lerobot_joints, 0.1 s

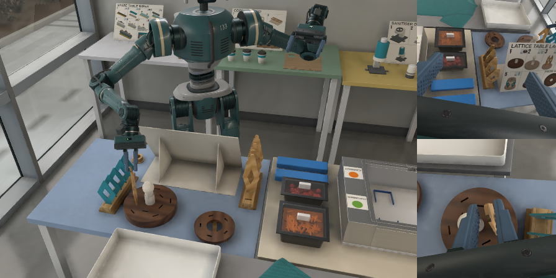R joints 22 60 -27 98 -141 59 39, 545 -434 208, 63 -14 -76, -21 -98 0, 21. L joints 21 64 23 123 -79 82 -8, 410 298 521, 61 -61 -51, -71 -70 0, 110. Torso joints 494. Base. Camera 1662 -443 1055, -80 22 -56, 28 96 -2
{"right_j1.pos": 21.6, "right_j2.pos": 60.0, "right_j3.pos": -26.5, "right_j4.pos": 98.4, "right_j5.pos": -141.5, "right_j6.pos": 59.1, "right_j7.pos": 38.9, "right_grip.pos": 19, "left_j1.pos": 20.7, "left_j2.pos": 63.5, "left_j3.pos": 23.1, "left_j4.pos": 122.9, "left_j5.pos": -78.5, "left_j6.pos": 82.0, "left_j7.pos": -8.1, "left_grip.pos": 100, "t1.pos": 494.5, "forward.pos": 0.0, "left.pos": 0.0, "turn_left.pos": 0.0}

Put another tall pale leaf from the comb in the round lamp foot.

{"right_j1.pos": 23.0, "right_j2.pos": 62.1, "right_j3.pos": -25.5, "right_j4.pos": 102.0, "right_j5.pos": -138.1, "right_j6.pos": 62.9, "right_j7.pos": 38.5, "right_grip.pos": 19, "left_j1.pos": 20.7, "left_j2.pos": 63.5, "left_j3.pos": 23.0, "left_j4.pos": 122.9, "left_j5.pos": -78.6, "left_j6.pos": 82.0, "left_j7.pos": -8.1, "left_grip.pos": 100, "t1.pos": 494.5, "forward.pos": 0.0, "left.pos": 0.0, "turn_left.pos": 0.0}
